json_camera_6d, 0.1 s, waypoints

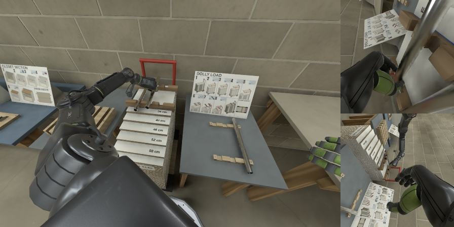R 356 104 248, 5 -12 99, -96 -27 2, 57, tips 15 11 124, 21 83 125, 3 82 126, -12 82 122, -28 84 110. L -120 -164 806, 9 11 99, -99 -9 10, 8, tips 16 -32 124, 17 -65 125, 7 -45 63, -10 -43 56, -22 -42 51. Base. Head 39 46. Camera 635, 0 -70 -72
{"right": {"position": [0.356, 0.104, 0.248], "rotation": [-0.264, 0.956, 0.127, -0.963, -0.269, 0.019], "gripper": 0.057, "thumb": [0.015, 0.011, 0.124], "index": [0.021, 0.083, 0.125], "middle": [0.003, 0.082, 0.126], "ring": [-0.012, 0.082, 0.122], "little": [-0.028, 0.084, 0.110]}, "left": {"position": [-0.120, -0.164, 0.806], "rotation": [-0.100, 0.989, -0.105, -0.991, -0.090, 0.104], "gripper": 0.008, "thumb": [0.016, -0.032, 0.124], "index": [0.017, -0.065, 0.125], "middle": [0.007, -0.045, 0.063], "ring": [-0.010, -0.043, 0.056], "little": [-0.022, -0.042, 0.051]}, "base": [0.000, 0.000, 0.000], "head": [0.680, 0.799]}

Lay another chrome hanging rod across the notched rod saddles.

{"right": {"position": [0.356, 0.105, 0.247], "rotation": [-0.259, 0.958, 0.126, -0.964, -0.264, 0.026], "gripper": 0.056, "thumb": [0.016, 0.010, 0.124], "index": [0.021, 0.083, 0.125], "middle": [0.003, 0.082, 0.126], "ring": [-0.012, 0.083, 0.122], "little": [-0.027, 0.084, 0.110]}, "left": {"position": [-0.123, -0.164, 0.808], "rotation": [-0.100, 0.990, -0.103, -0.991, -0.090, 0.099], "gripper": 0.000, "thumb": [0.017, -0.049, 0.118], "index": [0.019, -0.047, 0.119], "middle": [0.007, -0.045, 0.063], "ring": [-0.011, -0.042, 0.056], "little": [-0.022, -0.042, 0.051]}, "base": [0.000, 0.000, 0.000], "head": [0.673, 0.799]}
